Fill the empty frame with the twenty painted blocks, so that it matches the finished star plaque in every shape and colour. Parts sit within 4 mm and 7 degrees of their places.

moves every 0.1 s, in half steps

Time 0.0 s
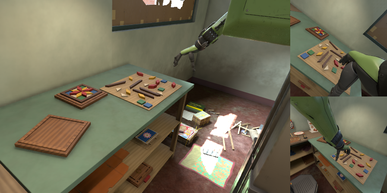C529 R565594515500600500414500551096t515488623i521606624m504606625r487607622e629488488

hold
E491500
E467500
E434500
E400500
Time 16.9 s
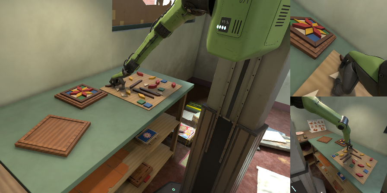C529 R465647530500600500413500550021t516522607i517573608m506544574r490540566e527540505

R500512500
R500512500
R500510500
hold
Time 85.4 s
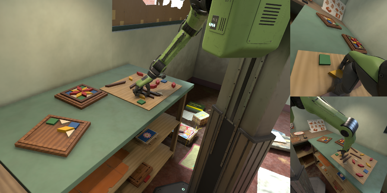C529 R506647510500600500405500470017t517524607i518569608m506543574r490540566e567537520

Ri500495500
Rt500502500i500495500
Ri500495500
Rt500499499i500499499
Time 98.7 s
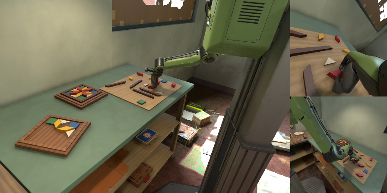C529 R524645549500600501494499600014t517526606i517567608m506544574r490540566e592568505

Ri501495500
Rt500499500i500499500
Rt500502499i500498498m500500498r500500498
Ri500498498m500500497r500500497
R501496498t500504499i500496499m500500497
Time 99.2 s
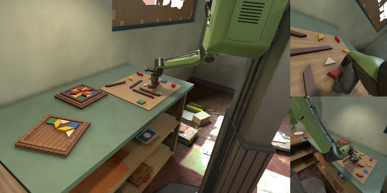C529 R524645549501600501494499600013t517527606i518565607m506544572r490540564e592568505

R501490498502500501500m500500497r500500497
R500480500m500500497r500500497
R498474499504500499500i501495498m500500497
R498470499504500499500m500500497r500501497
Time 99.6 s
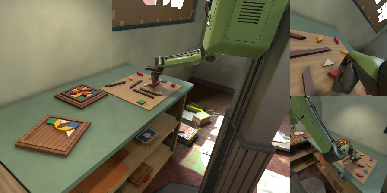C529 R525642549500600502494498600012t517527607i517565608m506544569r490540561e594567506

R497466501504504499500
R489460513506516502500m500500497r500501498
R480460527507532505500
R472470537504548506500m500501498r500501499
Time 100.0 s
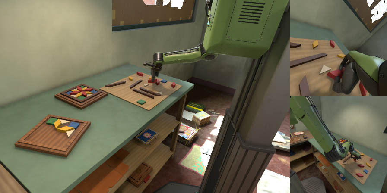C529 R523635551500600506501494600012t518527607i518565608m506544566r490541558e591565508

R473486541500558506500
R476500538498554506500
R482504532497544503500
R491502518497526501500
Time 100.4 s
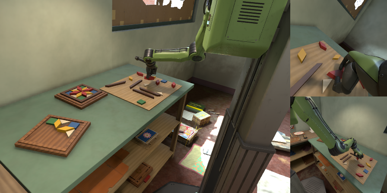C529 R517633560498600506541495591013t518527607i518565608m506545564r490542558e576568507

R499500508
hold
hold
hold
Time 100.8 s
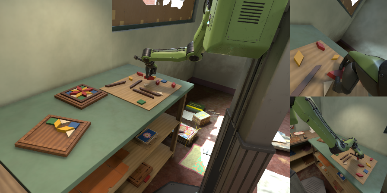C529 R517633561498600506545496589013t518527607i518565608m506545564r490542558e574568507

hold
B500500502
B500500508
B500500518
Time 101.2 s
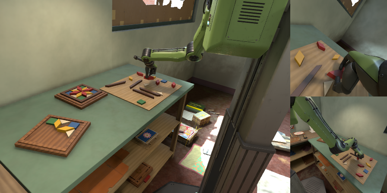C529 R516633560498600506544496590013t518527607i518565608m506545564r490542558e573568507

B500500529
R497498497 B500500539
B500500548
B500500557
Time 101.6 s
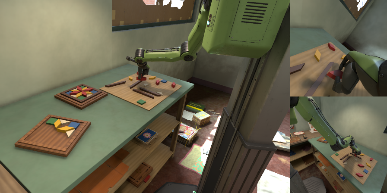C529 R501633552498600505534496594013t518527607i518565608m506545564r490542558e563568505

R498500499 B500500564
B500500570
B500500575
B500500580
